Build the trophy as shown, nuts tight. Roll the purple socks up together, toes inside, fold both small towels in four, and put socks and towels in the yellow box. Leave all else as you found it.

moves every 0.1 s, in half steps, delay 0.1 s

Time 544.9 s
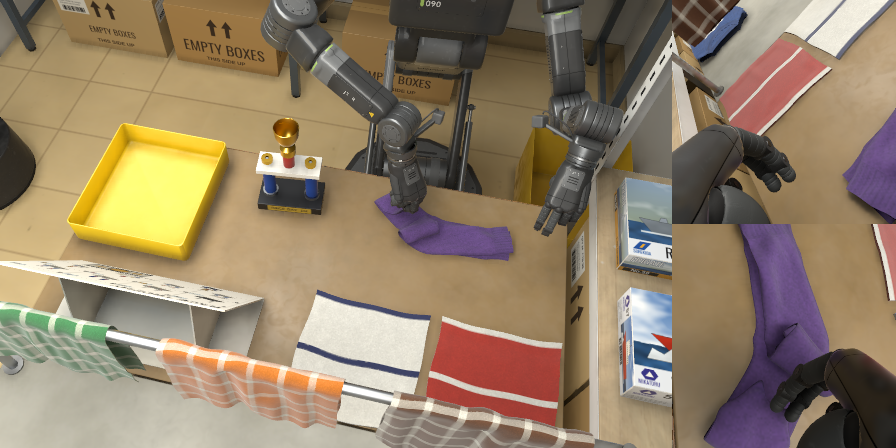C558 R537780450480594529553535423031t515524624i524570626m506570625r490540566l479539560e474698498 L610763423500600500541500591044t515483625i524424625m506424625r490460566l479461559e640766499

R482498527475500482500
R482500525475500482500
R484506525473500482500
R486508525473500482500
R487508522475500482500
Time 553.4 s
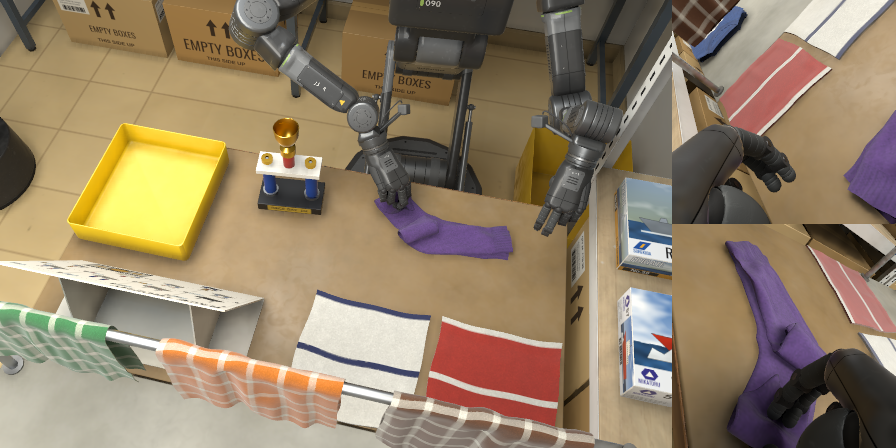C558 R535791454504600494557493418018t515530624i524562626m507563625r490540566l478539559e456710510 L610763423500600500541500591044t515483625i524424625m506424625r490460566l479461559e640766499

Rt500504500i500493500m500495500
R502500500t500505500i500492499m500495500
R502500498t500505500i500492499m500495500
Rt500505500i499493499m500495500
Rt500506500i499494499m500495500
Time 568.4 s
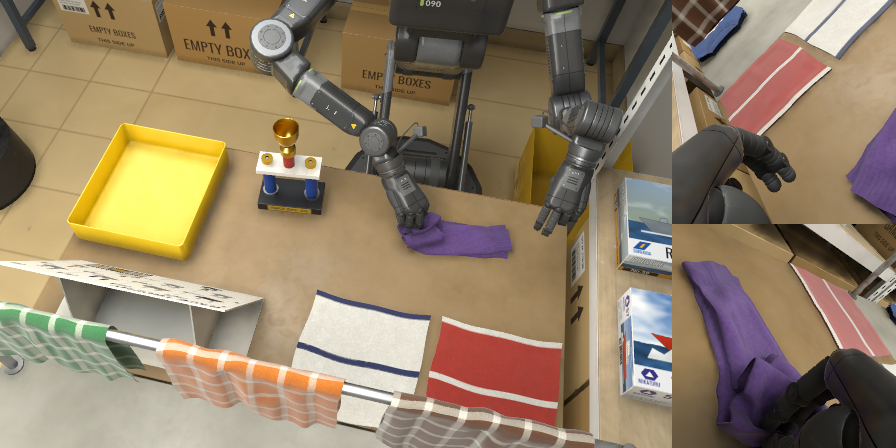C558 R544790437508599489556486418000t516537625i525549625m507550626r490540563l479539557e465723505 L610763423500600500541500591044t515483625i524424625m506424625r490460566l479461559e640766499

R483488509514500510500m497484490r500500497l500500498
R476488514516500510500r500500497l500500498
R468490517511500508500l500500498e492472501
R463494520507500505500r500501497l500501498e482478511
R461496522505500505500
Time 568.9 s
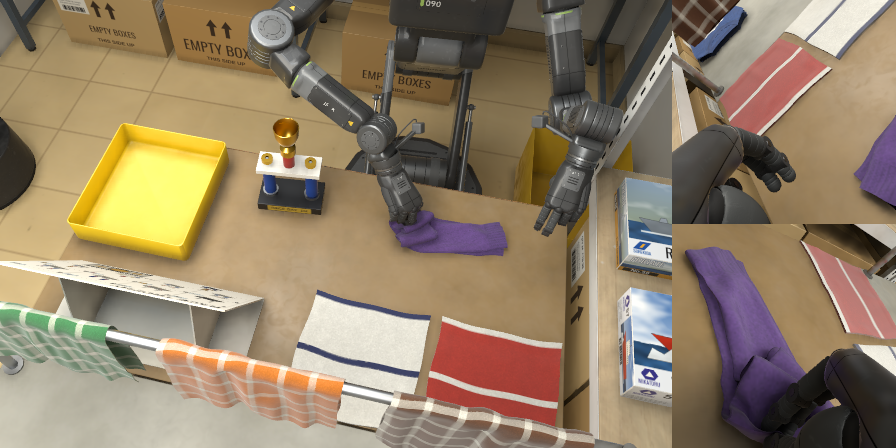C558 R539789439500600499556499417000t515537625i524549625m507550626r491540559l479539553e464717504 L611763423500600500541500591044t515483625i524424625m506424625r490460566l479461559e640766499

R461496520507500503500l500501499
R461496520507500503500r499501499l500501499
R463498520505500503500
R468498517505500505500r499501499l500501499
R476498514r500502499
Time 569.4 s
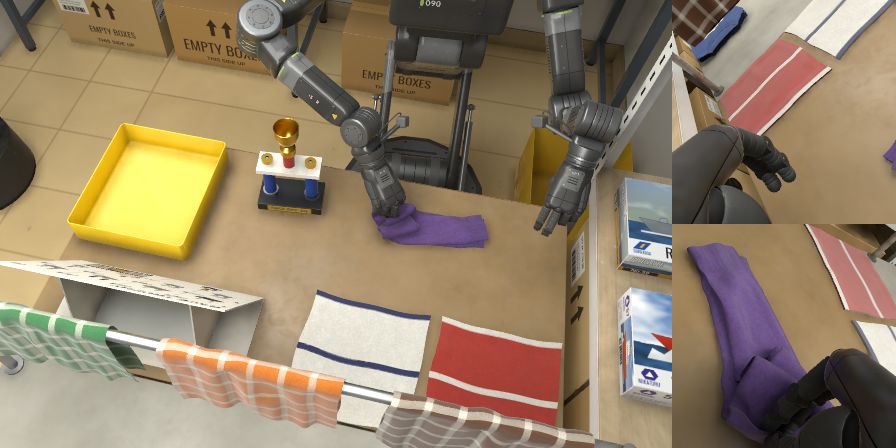C558 R529788445497600504556504418000t515537625i524549625m507550626r490541557l478541552e458714509 L610763423500600500541500591044t515483625i524424625m506424625r490460566l479461559e640766499

R483496511504498501500
R489498508
hold
hold
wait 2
R504492499502498502500
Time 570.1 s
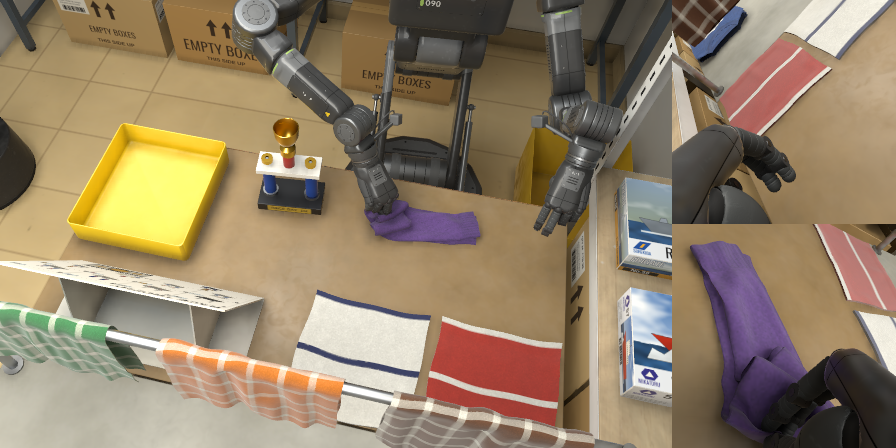C558 R526788446496600506557507418000t515537625i524549625m507550626r490543556l478541551e456713511 L610763423500600500541500591044t515483625i524424625m506424625r490460566l479461559e640766499

R506484497505496505500
R509478494507492507500
R511474492509490509500
R515474490509488509500e530476473
R518478489512484510500
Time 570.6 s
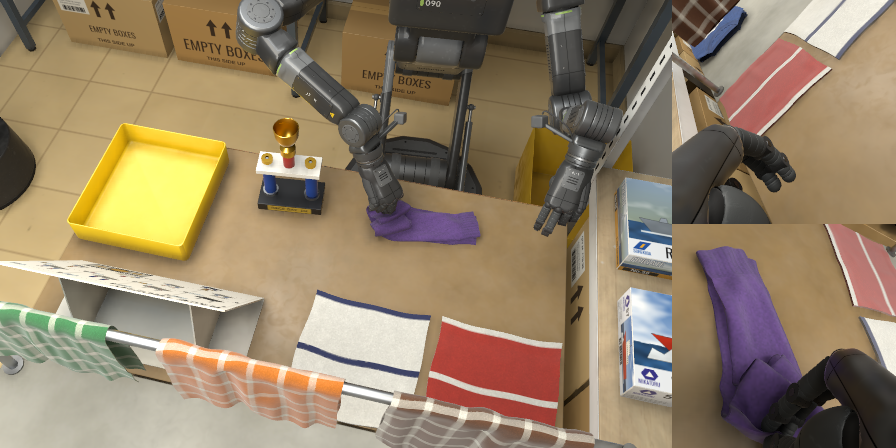C558 R527784445491599511561514422000t515537625i524549625m507550626r490543556l478541551e459710508 L610763423500600500541500591044t515483625i524424625m506424625r490460566l479461559e640766499

R520484487512480510500
R520486487512480512500
R522488486512478512500
R522490488512478514500
R522492488512480514500
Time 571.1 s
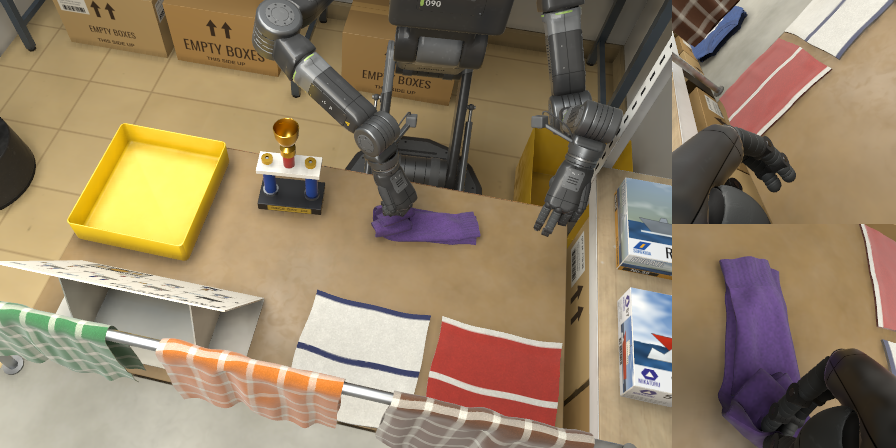C558 R532781441479596519571528436000t516537625i524549625m507549625r490543556l478541551e469707500 L610763423500600500541500591044t515483625i524424625m506424625r490460566l479461559e640765499

R521494491511480517500
R521496493510482515500
R519496495510482515500
R515498494508486513500
R512498496506488509500
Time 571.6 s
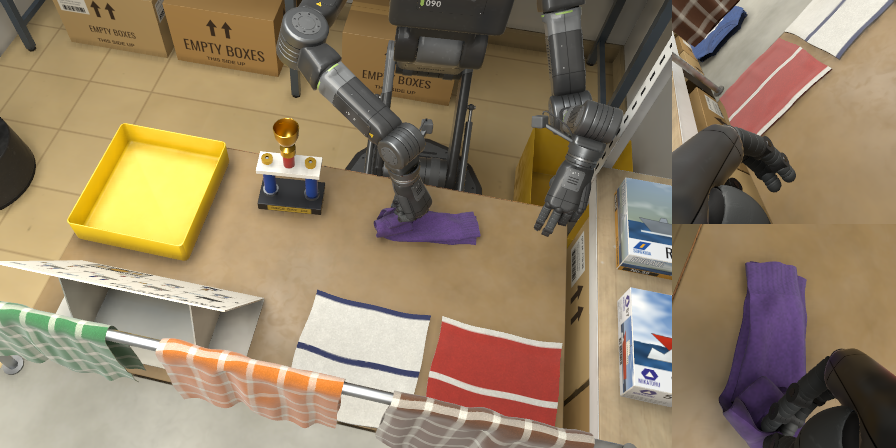C558 R536780439463590524576544451000t516537625i524549625m507549625r490543556l478541551e482707493 L611763423500600500541500591044t515483625i524424625m506424625r490460566l479461559e640765499

hold
R500498502500496502500
R498498502
hold
hold
R504498499503498506500
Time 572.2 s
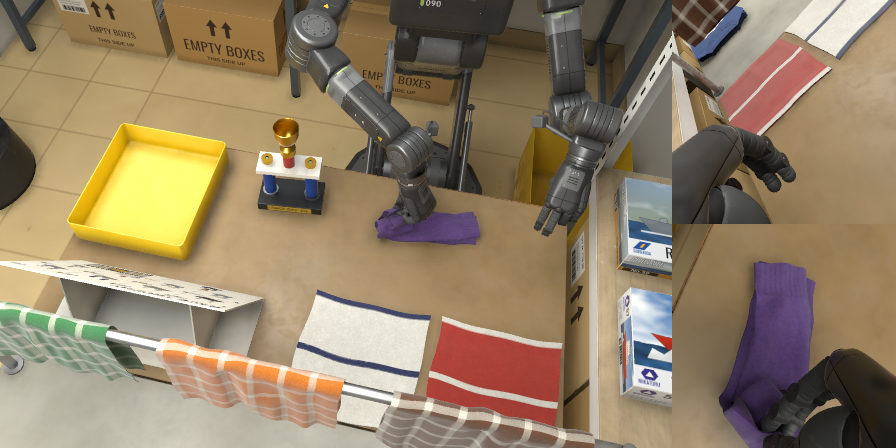C558 R537780438459588523576547456000t516537625i524549625m507549625r490543556l478541551e487707491 L611763423500600500541500591044t515483625i524424625m506424625r490460566l479461559e640765499

R508496499506494509500
R514496498508490515500
R516496497509488519500
R520496497509486521500
R520498497510486523500
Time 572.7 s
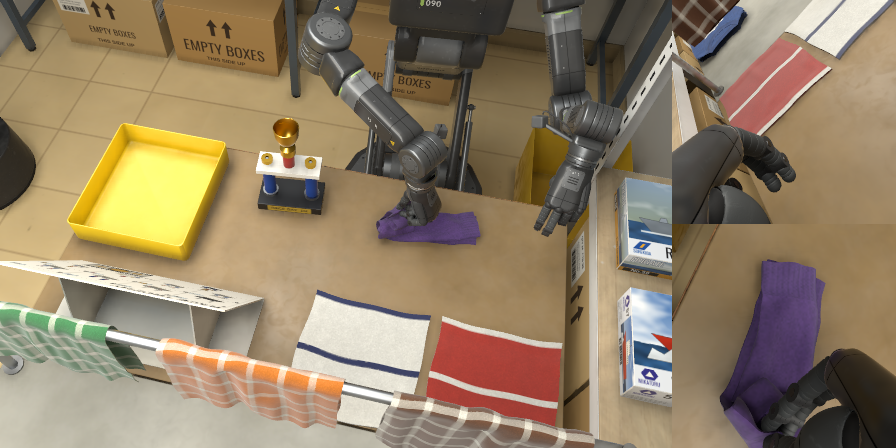C558 R539780437450583525574556462000t516537625i524549625m507549625r490543556l478541551e495707489 L611763423500600500541500591044t515483625i524424625m506424625r490460566l479461559e640765499

R520500497510486523500
R520502499508486523500
R522502499507486521500
R522504499507486521500e580532505
R522506499505486517500
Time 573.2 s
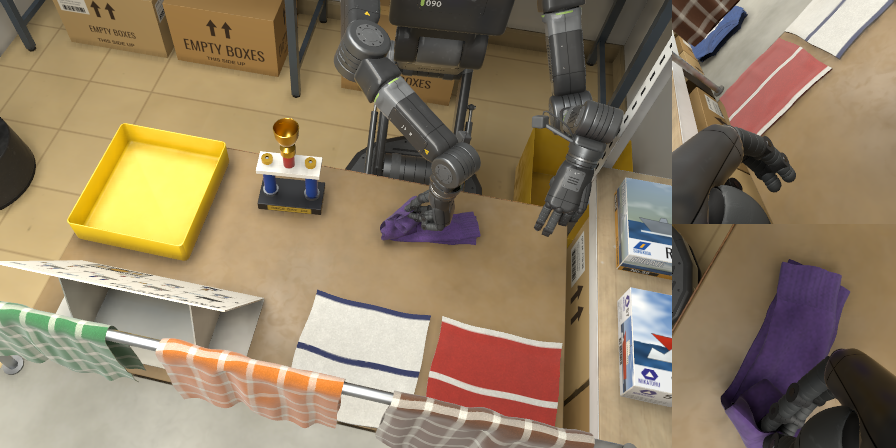C558 R544780436432570524565572476000t516537625i524549625m507549625r490543556l478541551e514710487 L611763422500600500541500591044t515483625i524424625m506424625r490460566l479461559e640765499

R523508502504488514500
R522504500501488508500
R521506503501490504500
R516506501500492502500e532518509
R512504502500494500500e521518507
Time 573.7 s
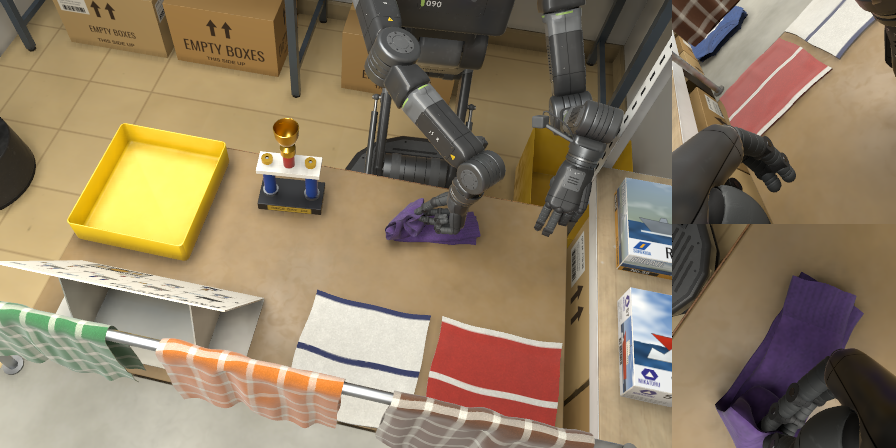C558 R549781435424562519560579485000t516537625i524549625m507549625r490543556l478541551e529715489 L611763423500600500541500591044t515483625i524424625m506424625r490460566l479461559e640766499

R505502503500496500500e511512504
R500498502
hold
hold
hold
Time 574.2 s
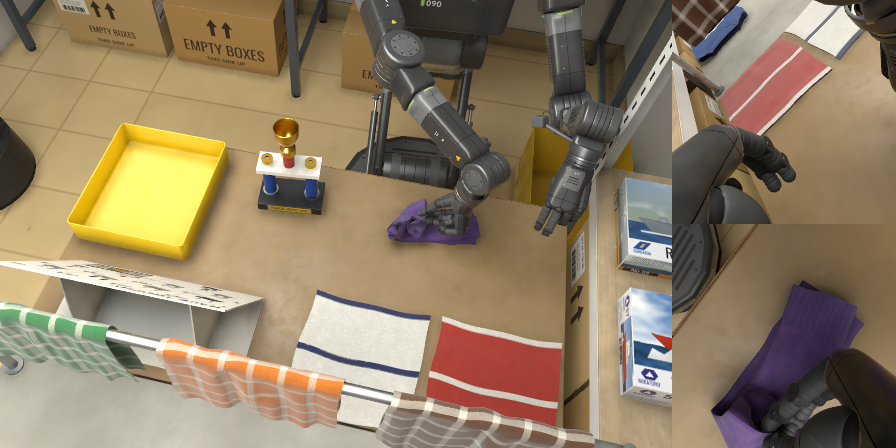C558 R551782435423561517560579487000t516537625i524549625m507549625r490543556l478541551e532717490 L611763423500600500541500591044t515483625i524424625m506424625r490460566l479461559e640766499

R505500503500496498500
R511500504499492496500
R517502505499492494500
R517504503497492492500
R519506503499494492500
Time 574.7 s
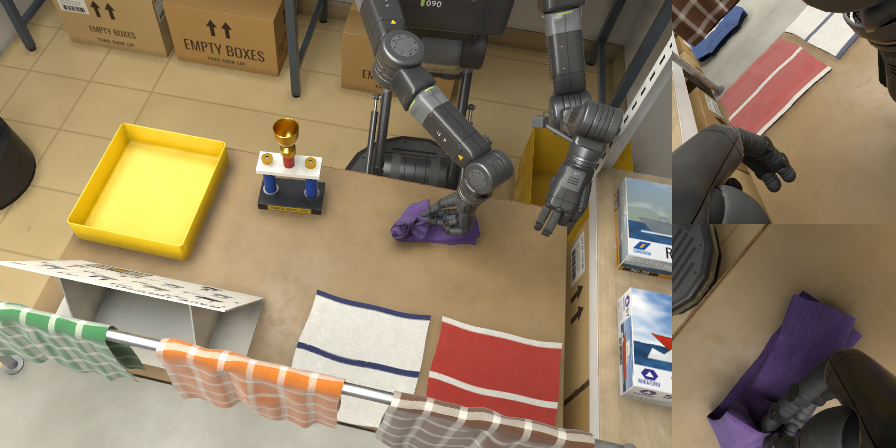C558 R554783435424563513562577489000t516537625i524550625m507549625r490543556l478541551e531718490 L611763423500600500541500591044t515483625i524424625m506424625r490460566l479461559e640766499

R516506501499496492500
R514506502499498492500
R510504500
R504502501499500496500
hold
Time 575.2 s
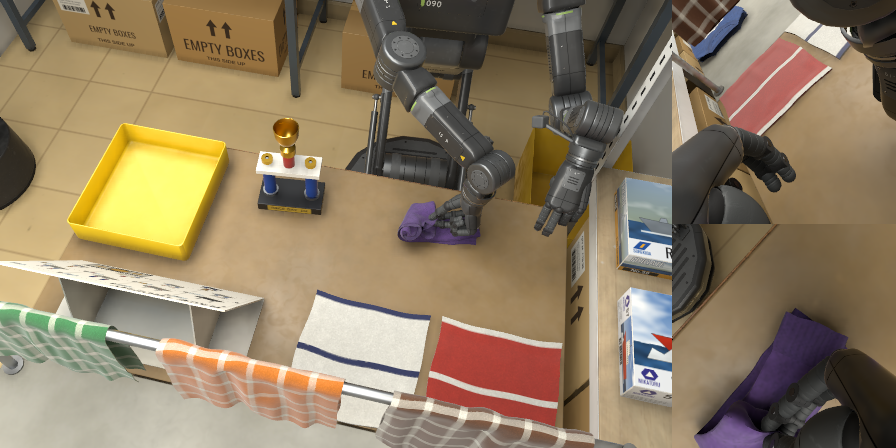C558 R558785435427568511567574490000t516537625i524550625m507549625r490543556l478541551e532719490 L611763423500600500541500591044t515483625i524424625m506424625r490460566l479461559e640766499

hold
hold
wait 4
R501498504498500490500t503532485i495486494m498487492r500500501
R505498503497500480500t501517493i498497498m499499497r500498503l500499501e454506491
R506496501496500472500t500499498i499507499m500511499r500499505l501498505
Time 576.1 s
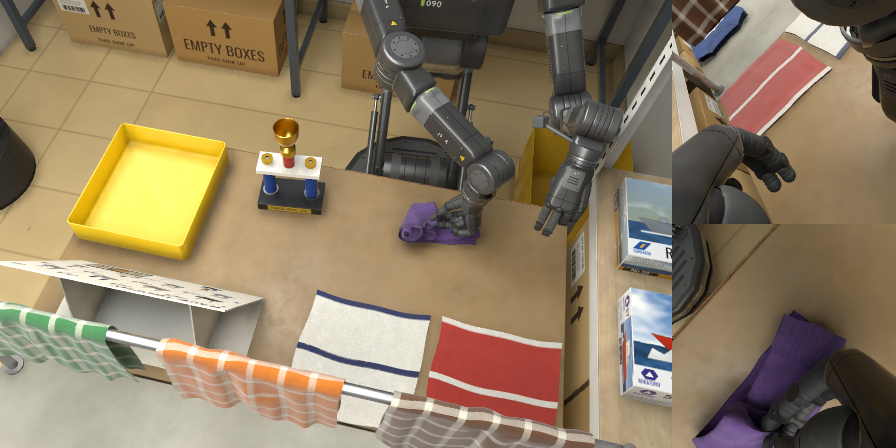C558 R559785435429570510569572490000t516537625i524550625m506549625r490543556l478541551e531719490 L611763423500600500541500591044t515483625i524424625m506424625r490460566l479461559e640766499

R508496501495500468500t499492499i500514500m500515500r500498505l501498508
R509496503494500464500t499489500i500516500m500515501r500499504
R511494502496500464500i500510500m500508501r500500502
R510492500496500464500t500497500i500503500m500502500r500500502
R510490500494500464500i500499500m500499500r500500502l500500501
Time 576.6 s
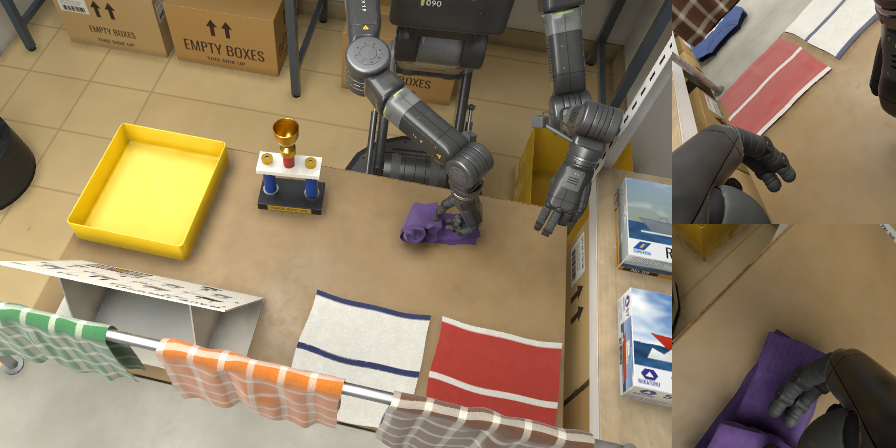C558 R562786434450586507586550487022t515529624i524566625m506566625r490541563l479539559e514721488 L611763423500600500541500591044t515483625i524424625m506424625r490460566l479461559e640765499

R508488501494500464500r500500502
R506484501494500464500r500500502
R502480502497500466500
R498474502497500470500
R494468503496500472500
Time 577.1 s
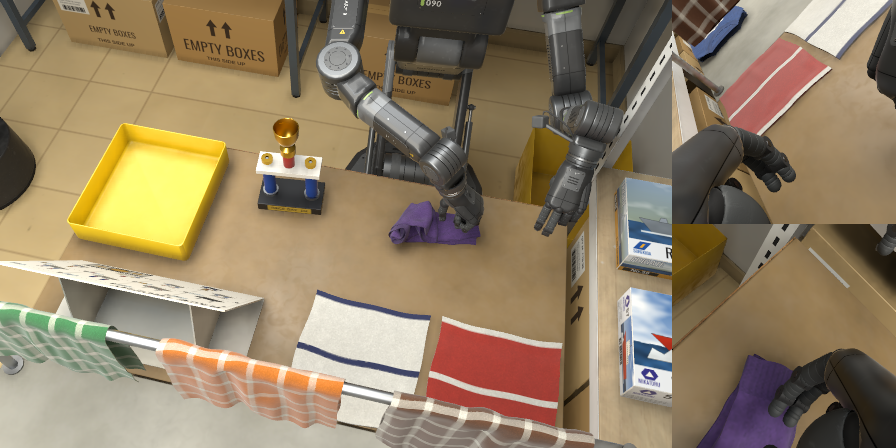C558 R565783434478598503597522486022t515528624i524565625m506565625r490541566l479539560e501726490 L611763423500600500541500591044t515483625i524424625m506424625r490460566l479461559e640765499

R492468503496500474500e457506511
R492478503
R496490503499500494500
R500496502
hold
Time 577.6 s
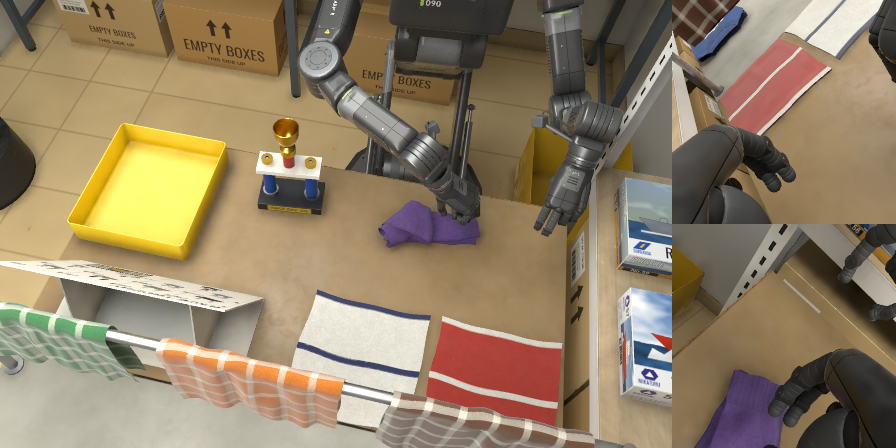C558 R565777434494600501599506486022t515528624i524565625m506565625r490541566l479539560e493727492 L610763423500600500541500591044t515483625i524424625m506424625r490460566l479461559e640765499

hold
hold
hold
R488490504499500496500t500496500i500504500m500504500
R477482506499500494500t500491500i500510500m500509500
R459478509499504492500t500491500m500509500
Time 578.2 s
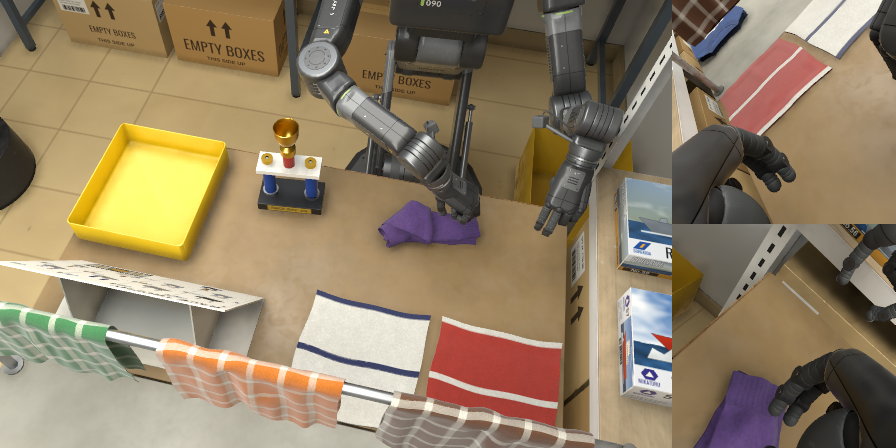C558 R564777434496600500599504486026t515526624i524567625m506567625r490541566l479539560e492727493 L611763422500600500541500591044t515483625i524424625m506424625r490460566l479461559e640765499

R451480510499506492500
R445488509499510492500
R443496509499512494500
R443502509499514496500
R447502509499514496500
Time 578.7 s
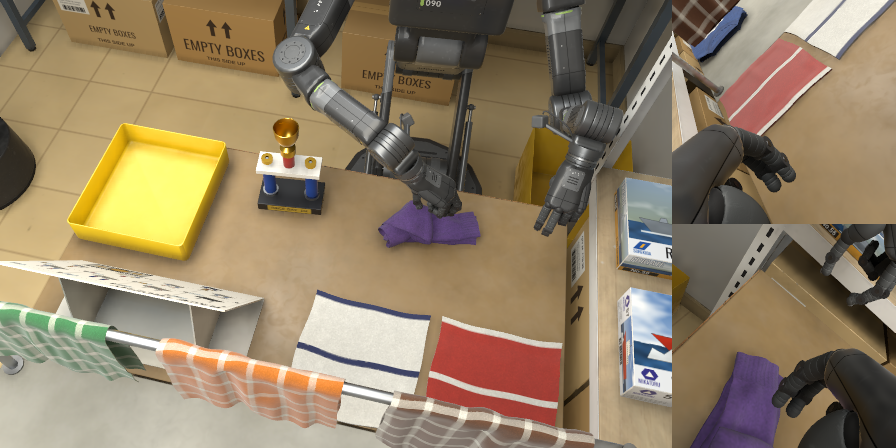C558 R552774436502600499598498478041t515519624i524575625m506575625r490541566l479539560e480729498 L610763423500600500541500591044t515483625i524424625m506424625r490460566l479461559e640765499

R459502507500510498500
R473500506500506498500
R486498504e488494504
R494498503500502500500
hold
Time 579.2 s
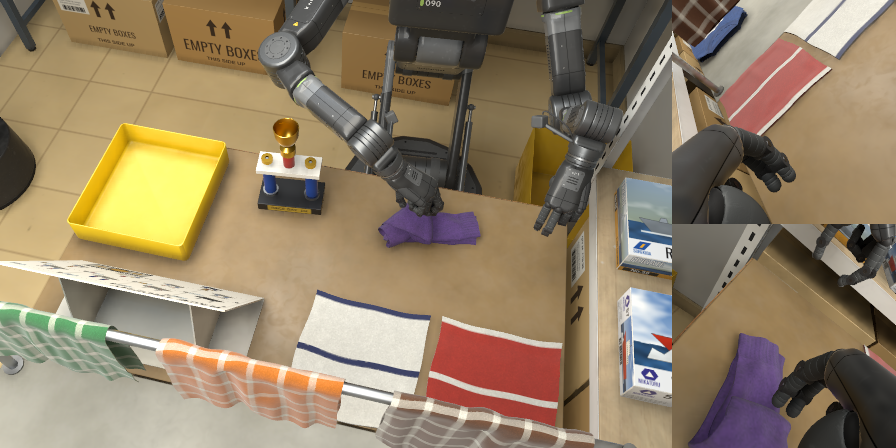C558 R544775437503600499596496472041t515519624i524575625m506575625r490541566l479539560e471730502 L610763423500600500541500591044t515483625i524424625m506424625r490460566l479461559e640766499

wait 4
R502500502
hold
hold
hold
R493492509500504500500t500503500i500498500m500498500 L494498503500506500500t500497500i500503500m500502500
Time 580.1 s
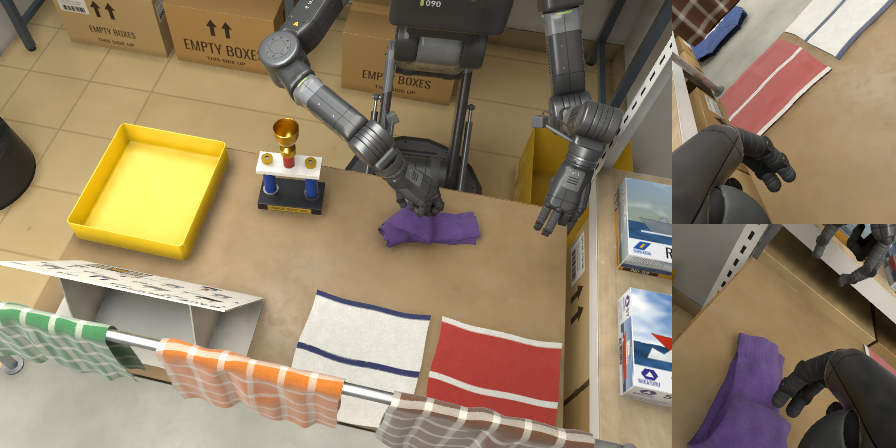C558 R544775437503600499596497472041t515519624i524575625m506575625r490541566l479539560e471729502 L610763423500600500541500591044t515483625i524424625m506424625r490460566l479461559e640766499

R486484516502510502500t500505500i500495500m500495500 L489498506498512500500t500495500i500505500m500504500
R478476526502516502500 L481500509498520502500t500495500i500505500m500504500
R473472531500520502500t501507499m500497499l500500499 L478502514498526502500t500495500i500505500m500504500
R468472538500522502500t500500501m500499500l501500500 L472502515498532502500t500499500i500501500m501500500
R464472542500524502500t500504500i499497500m500497500l500500499 L470502515498536502500t501492498i499504499m500504499r500500499
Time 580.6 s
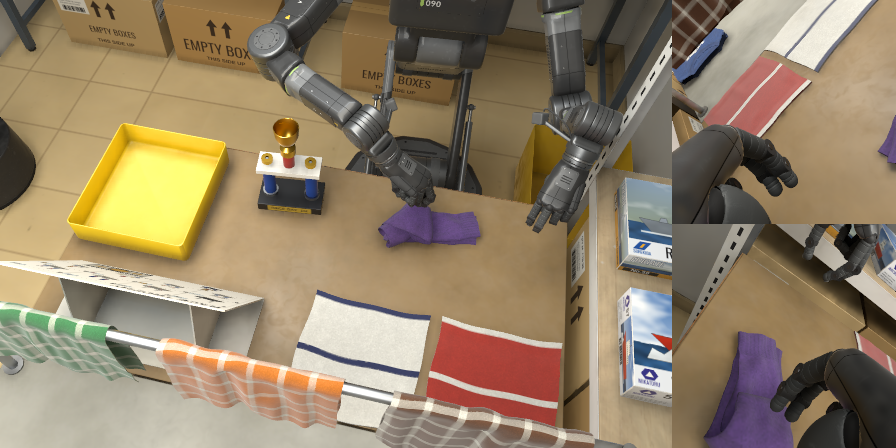C558 R540770442502600499592498461029t515526624i524570625m506570625r490541566l479539559e465727506 L607764424499600499555501584032t515477625i524430625m506428625r490460566l479461559e640766499

R463474546500524502500t501512497i499492498m500493498r500500497l500500498 L470502515498538502500t500498500i500501500m500502500r500499500
R459478549500524502500t500499500i500501500m500501500r500499500l500500501 L470502515498538502500t500495499i500503500
R458484551500522500500m500503501l500500501 L468502515496536503500t500489498i500506499m500504499r500500498l500500498
R458488553500520500500r500500502 L468504515496536503500t500502500i500499500m500501500r500501500l500500501
R458490555500518498500 L468506515498536502500r500500501
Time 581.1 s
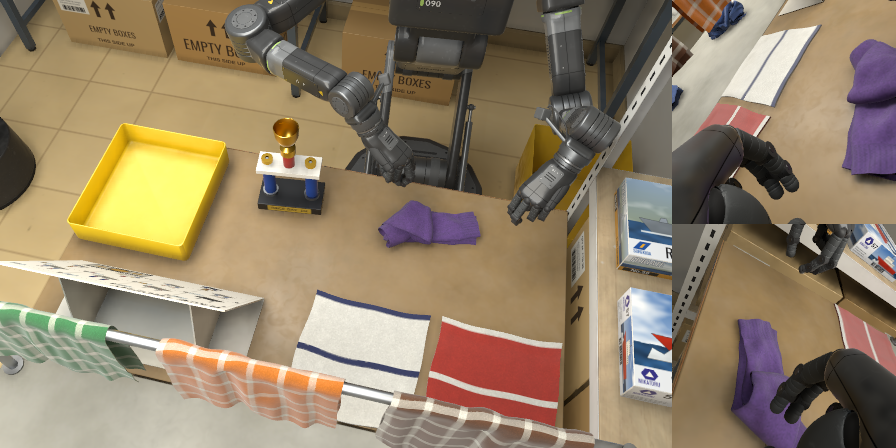C558 R530766453501600499582499443028t515526624i524569625m506569625r490540565l479539560e453724517 L599765427497600498578504562018t515467623i523435625m506432624r490460565l479460558e640765498

R458492555500516498500 L468508515500536502500
R456494556500518498500 L466514516500536500500m500499501
R458496555500518498500 L464520516498536500500
R458494553498518498500 L462526516500536500500
R458494555498516498500 L460530518500538498500
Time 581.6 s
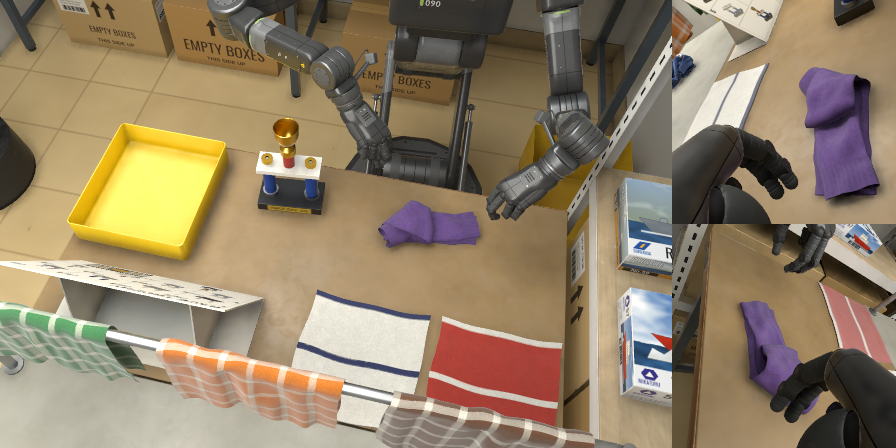C558 R519764467502600497572497431031t515524624i524570625m506570625r490540566l478539560e442722532 L590769431496600498594505535029t515475624i524431625m506431626r490460566l479461560e638764497

R458494555498516500500 L460528518500538498500
R458494555500518500500 L460528518500536498500
R460494555500518498500 L460528517500536500500
R460494553500518498500 L460530517500536500500
R460494553500516498500 L462532516500536498500e492488487
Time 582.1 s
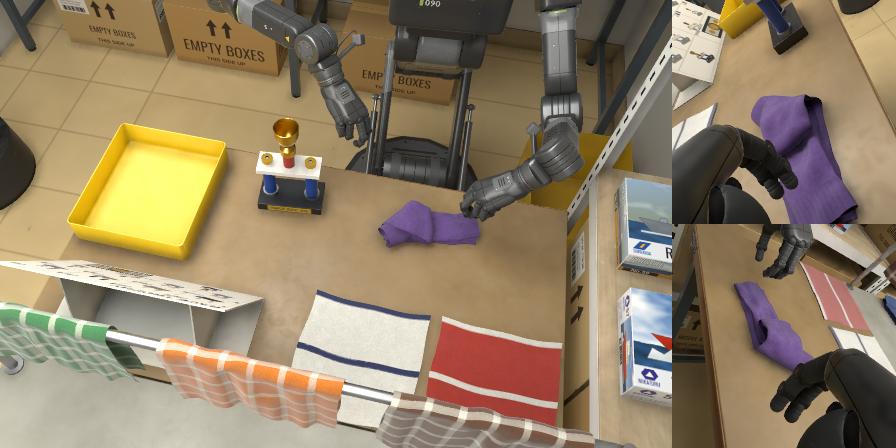C558 R509763480503600495561495421031t515524624i524570625m506570625r490540566l478539560e434717551 L580777435497600499600503503029t515475624i524431625m506431626r490460566l479461560e634763495

R463494548498516498500 L466534516500532498500e494488487
R468494544498514500500 L478536512500524500500e503490491
R475496536500512500500 L485538508502514500500e508496497
R482496525500508500500 L497532505500506500500e510498500
R488498516 L500524502
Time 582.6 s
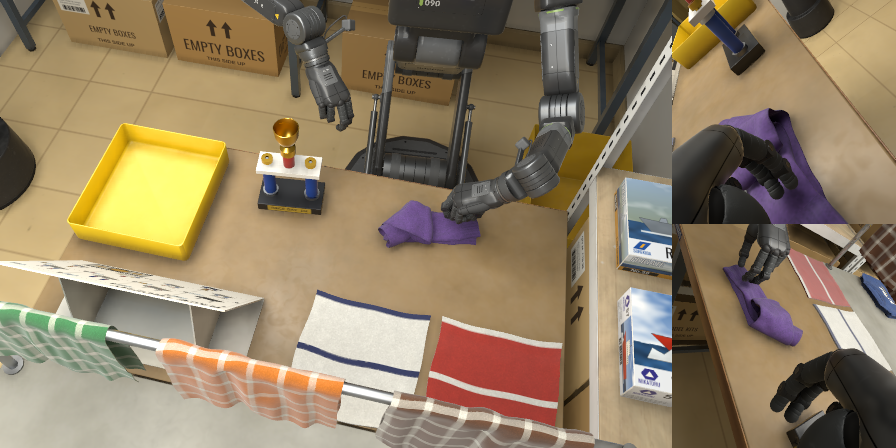C558 R500762491503600494551493414031t515524624i524570625m506570625r490540566l478539560e432710569 L573786438499600500598501482029t515475624i524431625m506431626r490460567l479461560e633761493

R495496509500502500500
hold
L502498500
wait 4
R504498499 L504500499
hold
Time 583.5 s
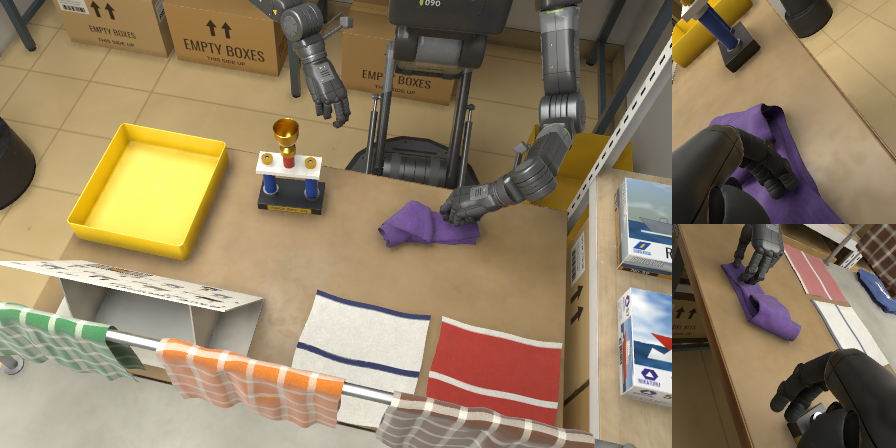C558 R499762492503600494549493413031t515524624i524570625m506570625r490540566l478539560e432708573 L573788438498600500598502482029t515475624i524431625m506431626r490460566l479461560e633762494

hold
R502498500
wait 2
L502502500
L504506499
L504508499
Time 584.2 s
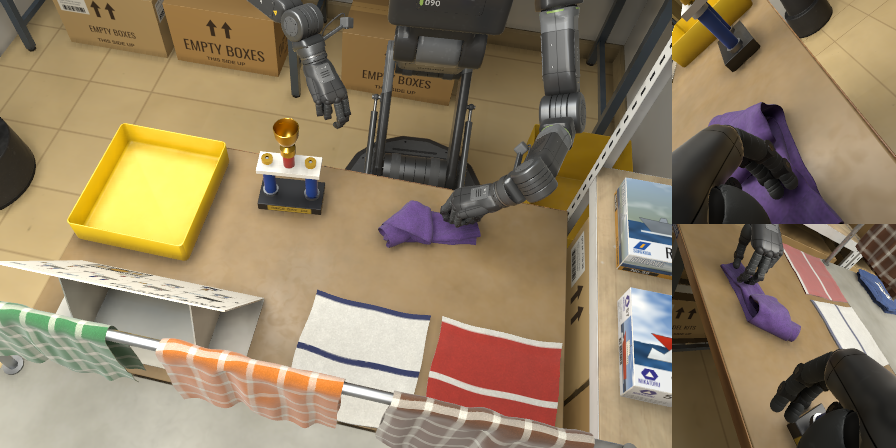C558 R499762492503600494549493413031t515524624i524570625m506570625r490540566l478539560e432709572 L573789438498600500598502482029t515475624i524431625m506431626r490460566l479461560e633762493

L504510499
L504508499
L504506501
hold
hold
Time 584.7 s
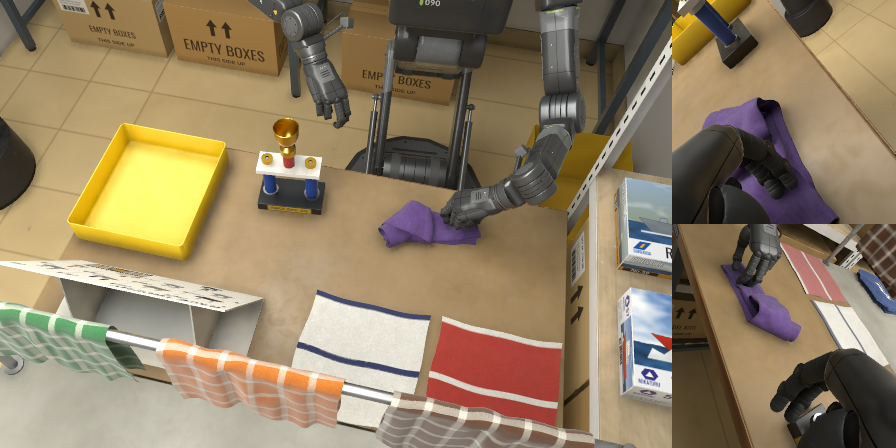C558 R499762492503600494549493413031t515524624i524570625m506570625r490540566l478539560e432709572 L573791437498600500598502482029t515475624i524431625m506431626r490460566l479461560e633762494

Lt500499501i500502500m500503500
Lt500497501i500504500m500506500
L502502500t500496500i500504500
Lt500495500i500505500m500506500
Lt500495500i500505500m500506500
Lt500495500i500505500m500506500
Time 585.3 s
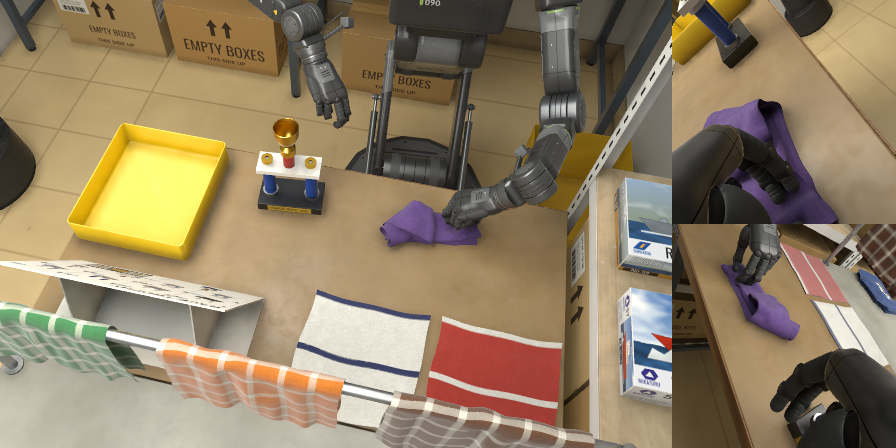C558 R499762492503600494549493413031t515524624i524570625m506570625r490540566l478539560e432709572 L573791437498600500598502482021t515472624i524435625m506437626r490460566l479461560e633762494

Lt500495500i500505500m500506500
Lt500494499i500505500m500506499
L502504502t500494500i500505500m500507499
Lt500494500i500505500m500507499
Lt500494500i500506500m500506500
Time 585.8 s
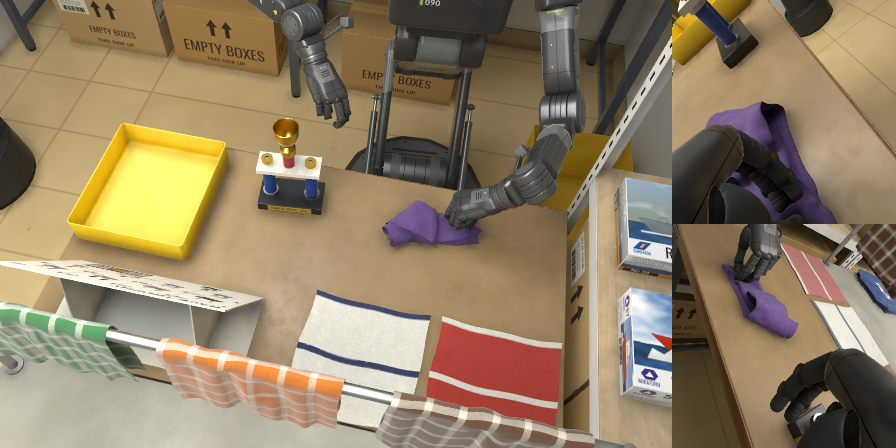C558 R499762492503600494549493413031t515524624i524570625m506570625r490540566l478539560e432709572 L573791437498600500598502482007t515466625i524443626m506445626r490460566l479461560e633762494

Lt500492499i500506500m500506500
Lt500497499i500506499m500506499
Lt500494499m500503499
Lt501481494i498508497m499509495r500500498l500500498
Lt502469488i496512495m498514492r500500497
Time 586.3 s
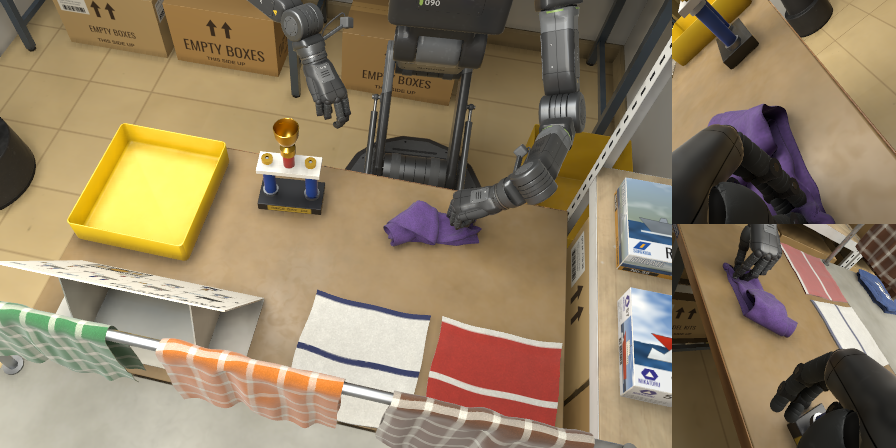C558 R499762492503600494549493413031t515524624i524570625m506570625r490540566l478539560e432709572 L573790437498600500598502482001t515465626i525449626m507449627r490460566l479461560e633762494

Lt504462481i494516492m497518489r500500497l501500497
Lr500500497
L500504502t504463482r500500497l501499498
L498504502i493513494r500500497l500500498
Lr500500497l500500498
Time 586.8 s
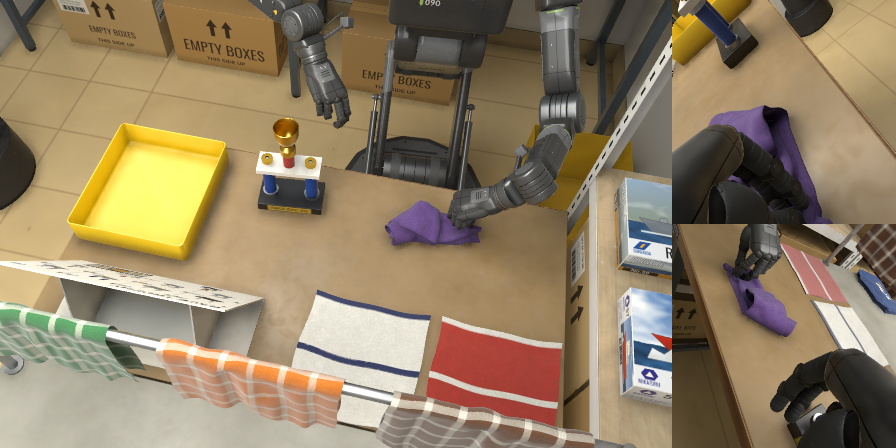C558 R499762492503600494549493413031t515524624i524570625m506570625r490540566l478539560e432709572 L573790437498600500598502482000t515462625i526453624m506451626r490460562l479460556e633762494

L500504502r500500497l500500498
L500504502i494513494l500499498
L498504502r500499497l500499498
Ll500499498
Li495514493l500499498
Lr499499499
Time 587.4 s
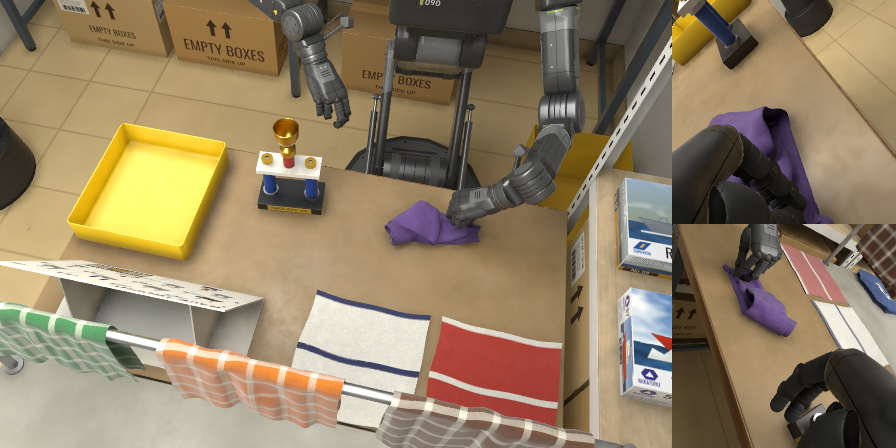C558 R499762492503600494549493413031t515524624i524570625m506570625r490540566l478539560e432709572 L573791438498600500598502482000t515461625i523452625m506451626r490459557l478459552e633762494

hold
Li495512494r499498499
Lt503465482m498518489
hold
Li497511494
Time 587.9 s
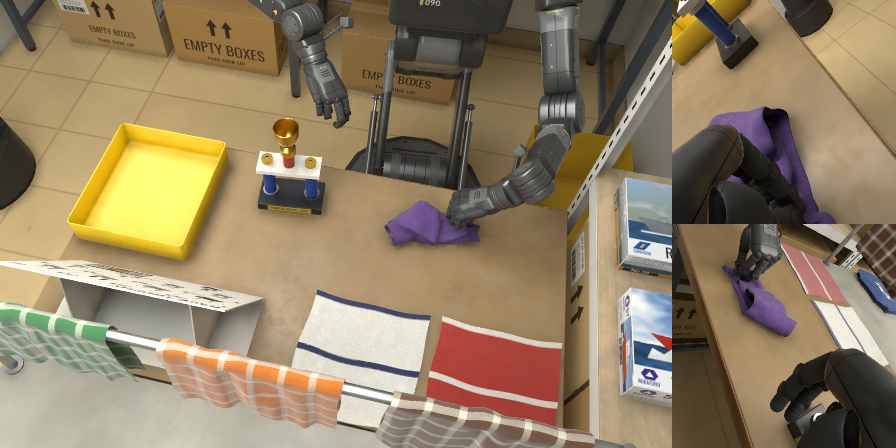C558 R499762492503600494549493413031t515524624i524570625m506570625r490540566l478539560e432709572 L573791438498600500598502482000t516460625i522455624m506451626r490457556l478458551e633762494

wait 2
Li497513494
hold
L500500500
L500496500
L498488502
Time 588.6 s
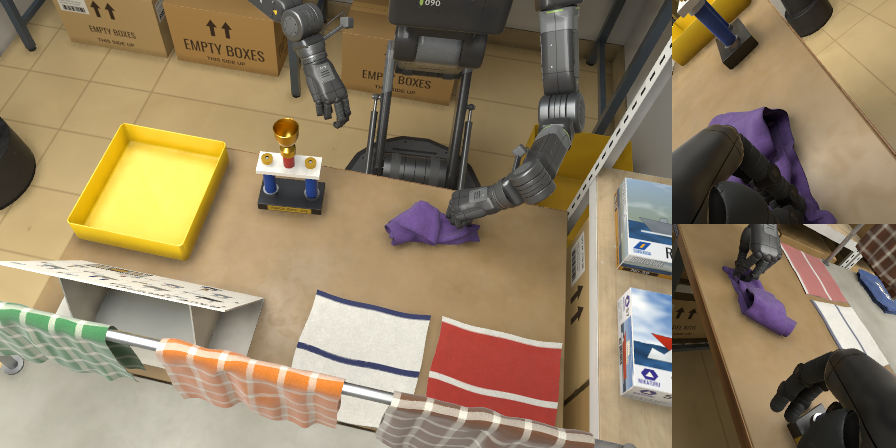C558 R499762492503600494549493413031t515524624i524570625m506570625r490540566l478539560e432709572 L572790438498600500598502482000t516460625i523455624m506451626r490457556l478458551e633762494

L498478502500500502500
L496472503501500504500
L496470503
L496470503
L496470503500500502500
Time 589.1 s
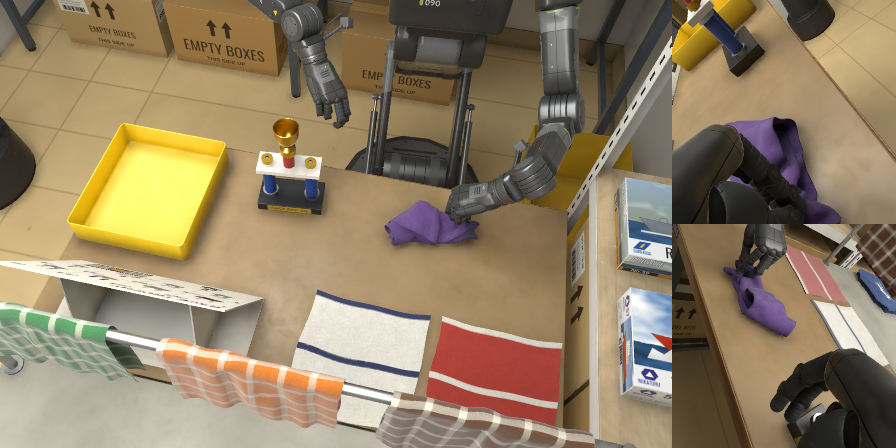C558 R499762492503600494549493413031t515524624i524570625m506570625r490540566l478539560e432709572 L571786438497600500598503482000t516460625i523455624m506451626r490457556l478458551e633761493

L496472503
L496474503500500502500
L498478500
L498484500500500502500
L500490502
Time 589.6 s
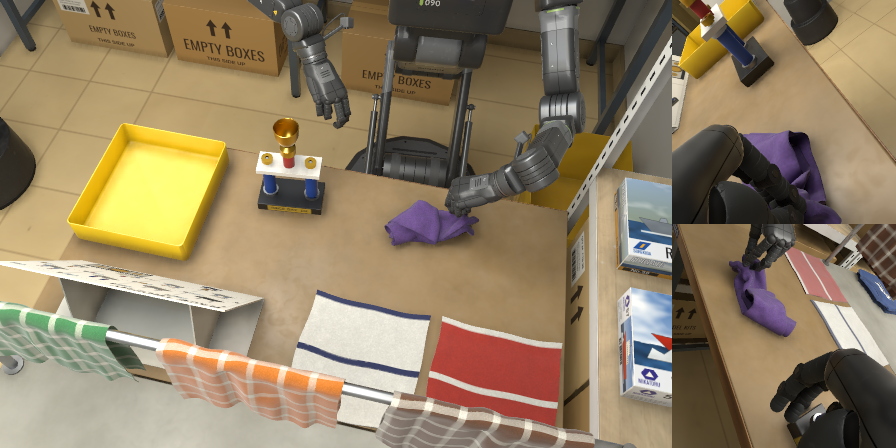C558 R499762492503600494549493413031t515524624i524570625m506570625r490540566l478539560e432709572 L570779438496600500598504482000t516460625i523455624m506451626r490457556l478458551e632759491

hold
hold
hold
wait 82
L498490500
L496480501500500502500
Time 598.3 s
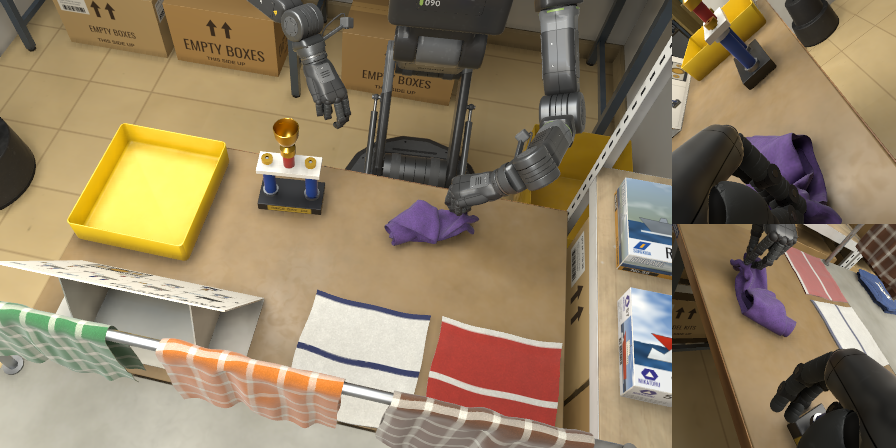C558 R499762492503600494549493413031t515524624i524570625m506570625r490540566l478539560e432709572 L570778438495600501598505482000t516460625i523455624m506451626r490457556l478458551e632759491

L492470503
L488462504501500504500e500484486
L484452503e505476479
L482444503501500504500e500472478
L481440505501500504500e493474481
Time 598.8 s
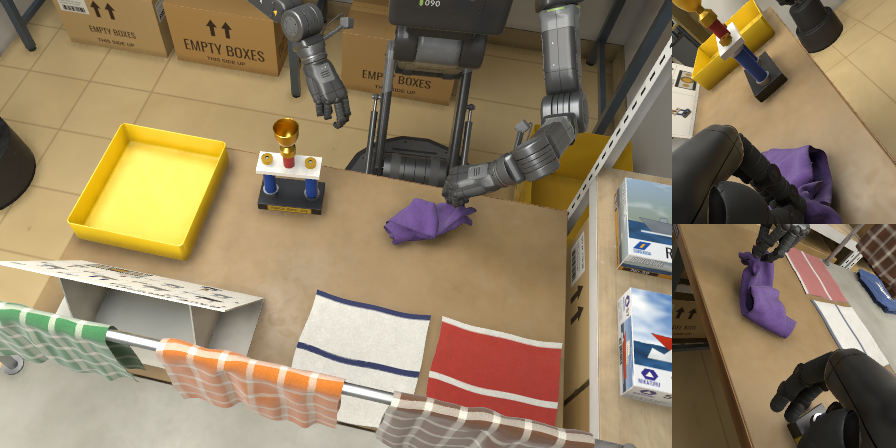C558 R499762492503600494549493413031t515524624i524570625m506570625r490540566l478539560e432709572 L566770439493600501598507482000t516460625i523455624m506451626r490457556l478458551e632756488

L479438505501500506500e495470481
L479442505501500506500e499468478
L478442503501500506500e495468479
L476444504501500506500e487472482
L472444504501500506500e487468482
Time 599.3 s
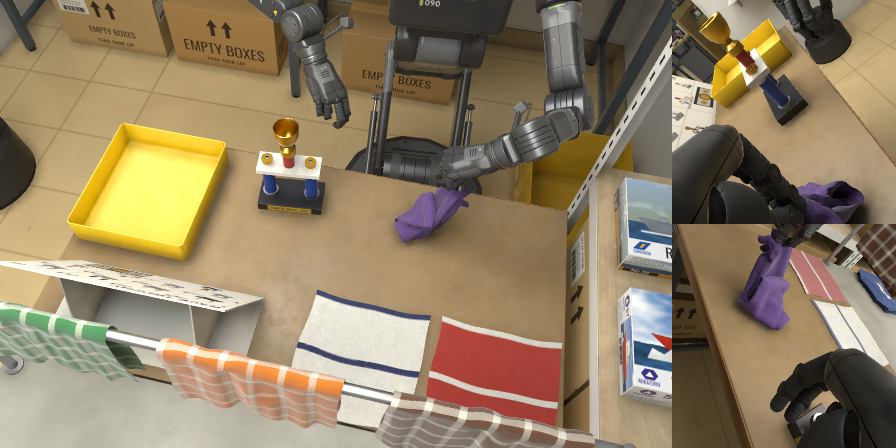C558 R499762492503600494549493413031t515524624i524570625m506570625r490540566l478539560e432709572 L560755440489599502598511482000t516460625i523455624m506451626r490457556l478458551e631749483

L471446507501500506500e495464481
L471446507501500506500e501460480
L472444504501500506500e499458480
L472444504501500508500e491462483
L471444507501500508500e489462483
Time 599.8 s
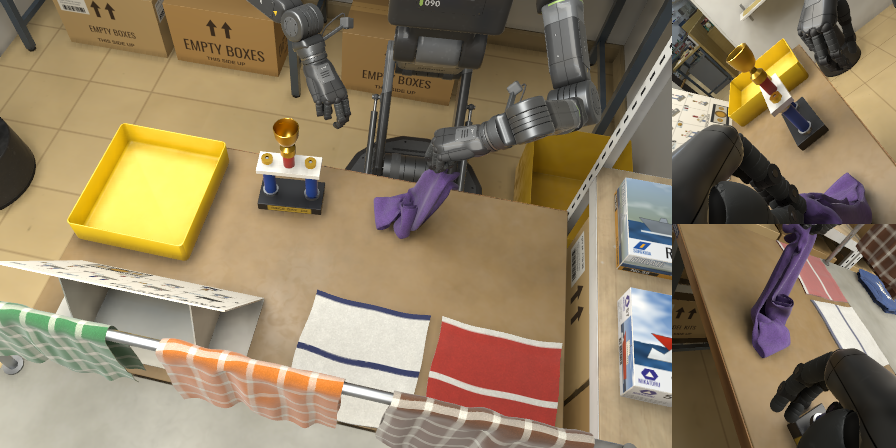C558 R499762492503600494549493413031t515524624i524570625m506570625r490540566l478539560e432709572 L553742441484599503597516482000t516460625i523455624m506451626r490457556l478458551e629739478

L471446507501500506500e492462485
L473444506501500506500e488462486
L475444506501500506500
L475442506501500508500
L475442506501500508500
